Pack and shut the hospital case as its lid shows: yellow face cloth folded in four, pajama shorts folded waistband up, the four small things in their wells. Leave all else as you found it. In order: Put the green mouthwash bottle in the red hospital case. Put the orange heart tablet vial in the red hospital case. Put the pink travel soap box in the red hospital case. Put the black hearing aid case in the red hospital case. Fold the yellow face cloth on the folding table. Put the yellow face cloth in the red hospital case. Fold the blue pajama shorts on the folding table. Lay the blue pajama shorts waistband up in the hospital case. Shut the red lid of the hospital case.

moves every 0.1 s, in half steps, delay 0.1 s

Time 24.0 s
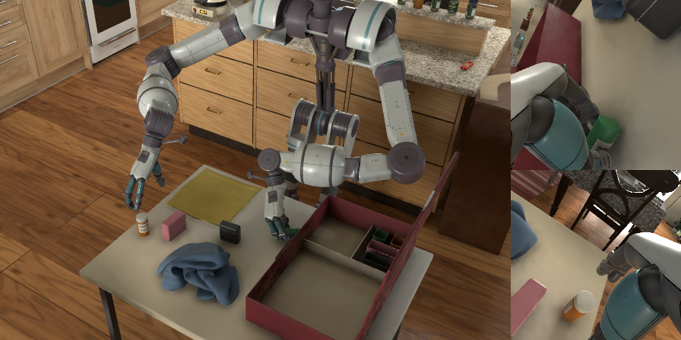C537 R410801616499600500449500414119t521486652i530630654m506630655e409749754 L525831605540591492519500598028t521469653i530418654m506424654e620763611

L474498548
L474498548
L474498550
L474500550e461512507
L474500550e453492494
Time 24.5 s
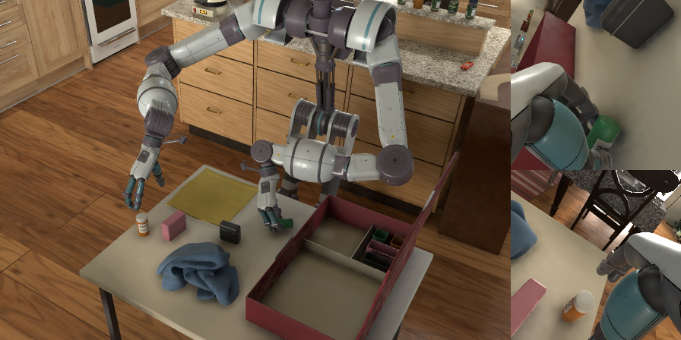C537 R410801616499600500449500414119t521486652i530630654m506630655e409749754 L518830617540591492519500598028t521469653i529418654m506424654e611768613

L475500546500502500500e444466478
L478500539e447460475
L484500528e458466481
L493500514e476482489
hold
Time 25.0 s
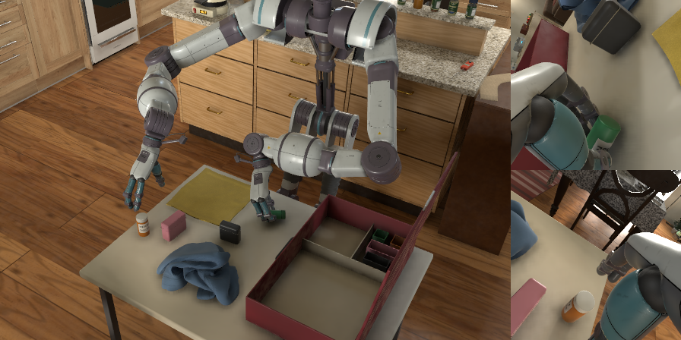C537 R409801616499600500449500414119t521486652i530630654m506630655e409749754 L513830627540591491520501598028t521469653i529418654m506424654e600761609

hold
hold
hold
hold
L500502500
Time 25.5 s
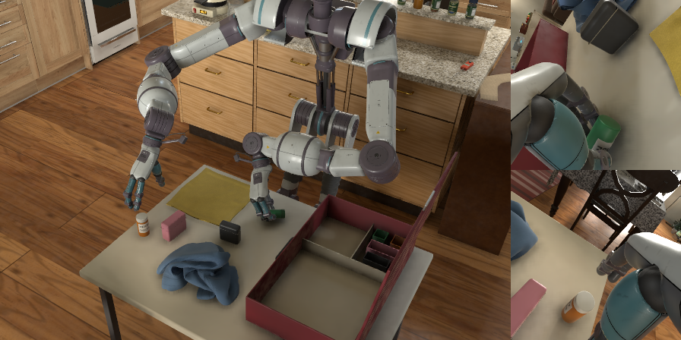C537 R410801616499600500449500414119t521486652i530630654m506630655e409750754 L513830627540591492520500598028t521469653i529418654m506424654e600761609

L500506500
L499510502
L499510502
L500508500
hold
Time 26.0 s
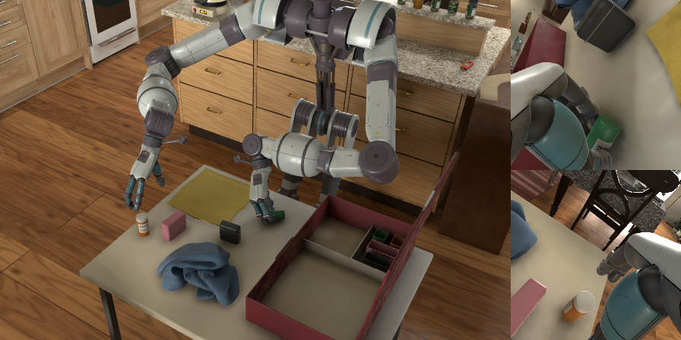C537 R410801616499600500449500414119t521486652i530630654m506630655e409749754 L513832627540591492520500598028t521469653i529418654m506424654e599762609

L500500500
hold
hold
hold
hold
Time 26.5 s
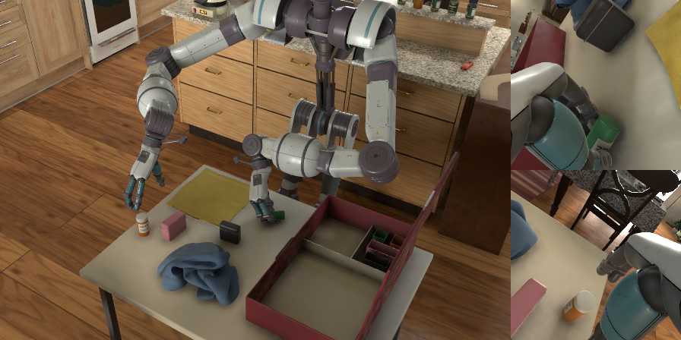C537 R410801616499600500449500414119t521486652i530630654m506630655e409750754 L513832627540591492520500598028t521469653i529418654m506424654e599762609

hold
Lt502486497i500508498m500504498
Lt501495499i500503499m500502499
Lt500501500i500499500m500499500
hold
Li500499500m500499500
Lt500501500m500499500
Lt500502500i500498500m500497500
Lt500506500i500494500m500491500
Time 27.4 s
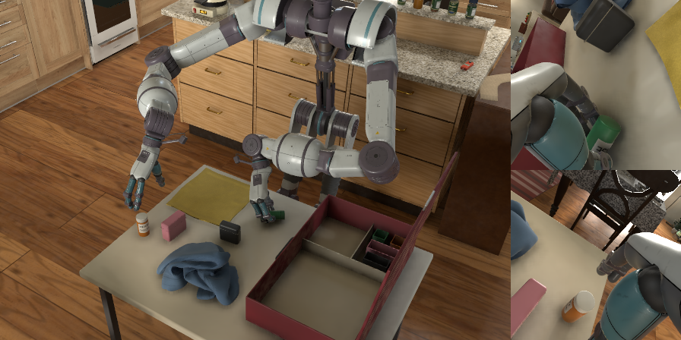C537 R410801616499600500449500414119t521486652i530630654m506630655e409750754 L513832627540591492520500598033t521472653i530415655m506421654e599762609

Lt500509500i500491500m500486500
Lt500509500i500490500m500485500
Lt500505500i500494500
Lt500501500
Lt500499500
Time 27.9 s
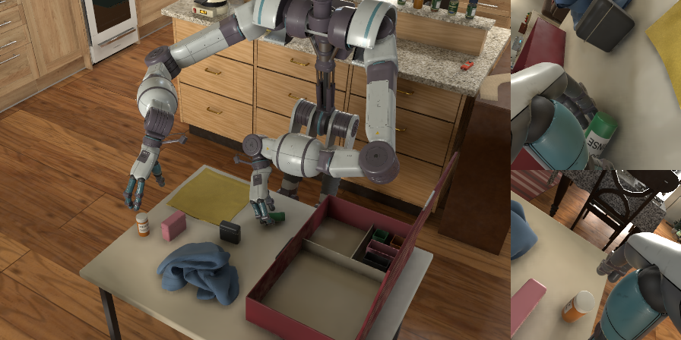C537 R410801616499600500449500414119t521486652i530630654m506630655e409749754 L513832627540591492520500598057t521482653i530404655m506404654e599762609

hold
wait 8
L503498499502498507500
L504496499502496513500
L509496499503494520500
L511496500505494527500
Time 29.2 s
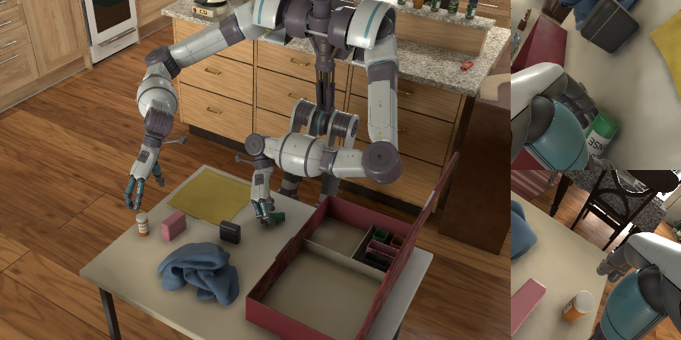C537 R410801616500600500449500414119t521486652i530630654m506630655e409749754 L513832627532594494518501598056t521481653i530404655m506404654e604762609

L513496498504492531500
L513496498504492531500
L511496498506492532500e567498503
L511496498506494532500e567494503
L511496498504494531500
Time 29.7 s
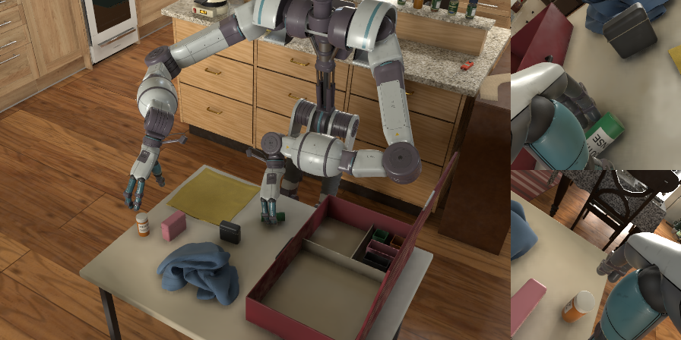C537 R410801616500600500449500414119t521486652i530630654m506630655e409750754 L515831627506600499511500599056t521481653i530404655m506404654e621762610

L511498498504492531500
L511500498504492531500
L513500498504494531500
L513502500501494532500
L511502500501492532500e561498520
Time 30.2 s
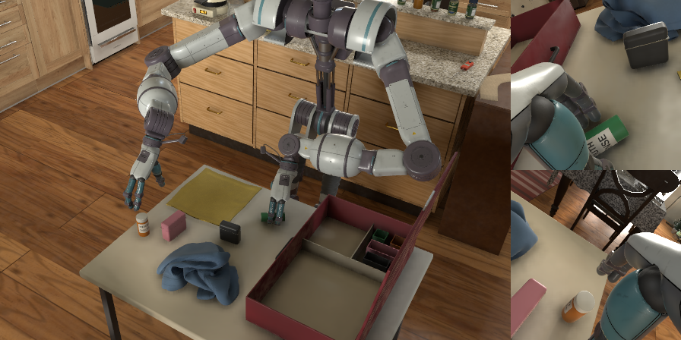C537 R410801616500600500449500414119t521486652i530630654m506630655e409750754 L517830626478598501505500600056t521481653i530404655m506404654e638763614

L511504500501492532500e558498521
L511504500499494532500e558498523
L513506500499494532500e557502525
L511504500501492532500e553504525
L511506500501492532500e552504527
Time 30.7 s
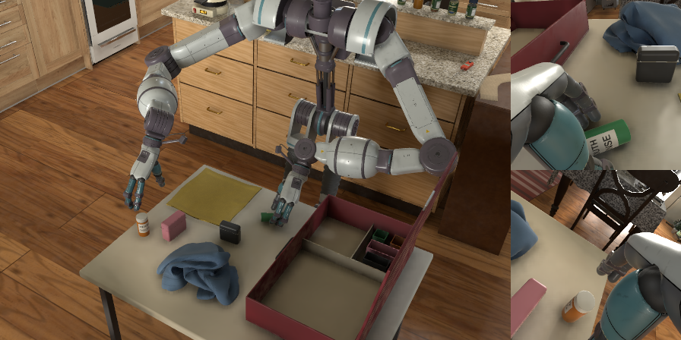C537 R410801616500600500449500414119t521486652i530630654m506630655e409750754 L518831626452588499499500600056t521481653i530404655m506404654e652763620

L511506500499494532500e545504529
L509504499499494527500
L506504500500496519500
L502502501500498511500
L500500500
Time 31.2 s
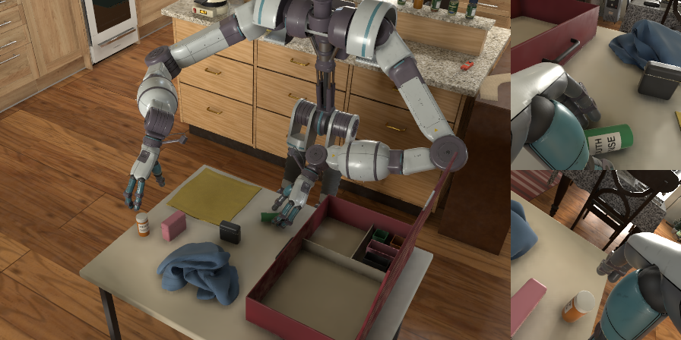C537 R410801616499600500449500414119t521486652i530630654m506630655e409749754 L520831626436577497495500600056t521481653i530404655m506404654e660763625

hold
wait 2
L500502500
L500504500
L500504500
L499504502
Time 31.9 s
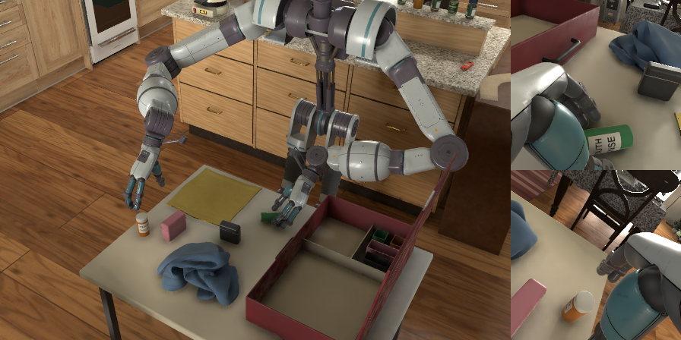C537 R410801616499600500449500414119t521486652i530630654m506630655e409749754 L520832626436577497495500600056t521481653i530404655m506404654e660764626

L500500500
Lm499500501
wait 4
Lt500496500i500504500m500504500
Lt500495500i500505500m500505500
Lt500495500i500505500m500505500
